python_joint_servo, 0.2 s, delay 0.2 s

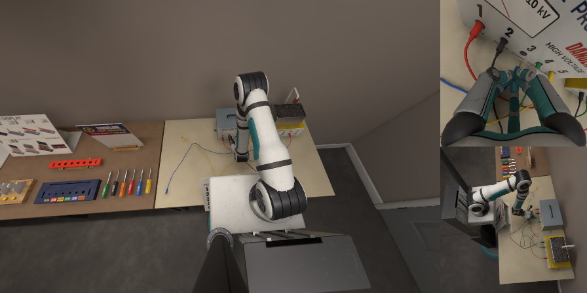R joints -9 67 130 10 -60 112, 495 30 856, 69 -4 -72, -28 -94 -21, 7, tips 0 -11 146, 10 -3 146, 6 8 146, -6 11 147, -11 -6 147. Torso joints 866. Base. Camera 6 183 1792, 45 -3 -89, -7 -100 0
arm.servo_j([-0.154, 1.163, 2.263, 0.173, -1.045, 1.951])
arm.gripper.move(0.007)
arm.move_thumb(0.000, -0.011, 0.146)
arm.move_index(0.010, -0.003, 0.146)
arm.move_middle(0.006, 0.008, 0.146)
arm.move_ring(-0.006, 0.011, 0.147)
arm.move_little(-0.011, -0.006, 0.147)
torso.move(0.866)
base.move(0.000, 0.000, 0.000)

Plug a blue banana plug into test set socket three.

arm.servo_j([-0.090, 1.166, 2.234, 0.062, -1.022, 1.909])
arm.gripper.move(0.000)
arm.move_thumb(0.000, -0.007, 0.144)
arm.move_index(0.005, -0.001, 0.143)
arm.move_middle(0.002, 0.003, 0.143)
arm.move_ring(-0.003, 0.004, 0.143)
arm.move_little(-0.004, -0.001, 0.143)
